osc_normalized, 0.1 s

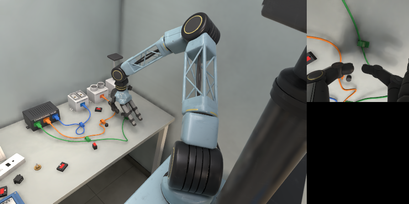R 643 -313 56, -1 0 -100, -100 -8 1, 17, tips 0 -22 158, 30 125 157, 0 19 160, -30 125 157. Base. Camera -38 425 879, 43 -69 -58, -79 -60 12

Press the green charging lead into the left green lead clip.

[0.000, 0.000, 0.000, 0.000, 0.000, 0.000, 0.77, 0.000, 0.000, 0.000, 0.000, 0.000, 0.000, 0.000, 0.000, 0.000, 0.000, 0.000, 0.000, 0.000, 0.000, 0.000]
